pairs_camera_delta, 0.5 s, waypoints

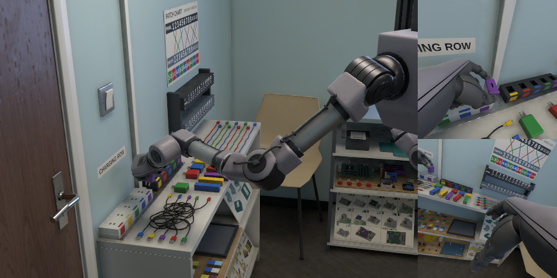R 458 -36 1936, -35 92 17, -84 -39 38, 96, tips 15 -12 123, 26 105 124, 5 106 125, -16 106 122, -40 102 103. L -191 111 1692, 18 51 84, 95 11 -28, 8, tips 21 -38 125, 24 -89 126, 5 -34 76, -11 -33 67, -26 -32 61. Base. Camera 785, -3 -94 -34

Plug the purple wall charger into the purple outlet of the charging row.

R: position x=+0 y=+0 z=+0 thumb thumb_x=+0 thumb_y=+0 thumb_z=+0 index index_x=+0 index_y=+0 index_z=+0 ring ring_x=+0 ring_y=+0 ring_z=+0 | L: position x=-27 y=+16 z=+4 rotation rx=+2.4 ry=-2.1 rz=-5.2 grip=-8 thumb thumb_x=+3 thumb_y=-22 thumb_z=-9 index index_x=-2 index_y=+24 index_z=-2 middle middle_x=+0 middle_y=+0 middle_z=+0 ring ring_x=+0 ring_y=+0 ring_z=+0 little little_x=+0 little_y=+0 little_z=+1 | base forward=+0 left=+0 turn_left=+0.0
